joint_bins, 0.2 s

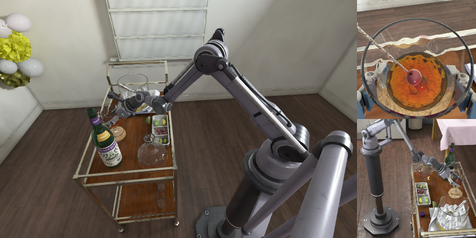R joints -7 56 142 28 44 143, 687 167 842, 67 42 -62, 53 -85 0, 82. Camera 53 416 1392, 46 -57 -68, -77 -63 0

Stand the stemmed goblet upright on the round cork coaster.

128 134 131 128 128 128 173
